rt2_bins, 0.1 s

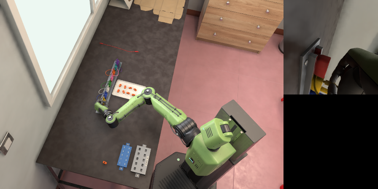R 311 -693 53, -65 -69 -32, 72 -69 1, 0, tips 16 41 106, 18 58 109, 6 45 63, -10 43 56. Base. Camera 736 185 1669, -35 -41 -84, -83 56 7

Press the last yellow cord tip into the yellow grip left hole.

0 127 128 126 128 128 128 255 128 128 128 128 128 128 128 128 128 128 128 128 128 128 128
